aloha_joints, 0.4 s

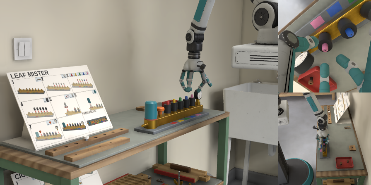R joints 31 36 119 1 25 -21, 441 -231 147, 0 1 -100, 98 -19 0, 43, tips 0 -30 146, 108 -35 133, 17 24 146, -17 24 147, -113 -37 129. Torso joints 859. Camera -163 1670 441, 42 -89 -16, -90 -43 1
[0.548, 0.626, 2.080, 0.014, 0.436, -0.370, 0.27, 0.000, -0.030, 0.146, 0.108, -0.035, 0.133, 0.017, 0.024, 0.146, -0.017, 0.024, 0.147, -0.113, -0.037, 0.129, 0.859]

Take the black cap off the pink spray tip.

[0.552, 0.628, 2.078, 0.001, 0.433, -0.363, 0.27, 0.000, -0.029, 0.146, 0.111, -0.036, 0.131, 0.018, 0.024, 0.146, -0.017, 0.024, 0.147, -0.113, -0.037, 0.129, 0.859]
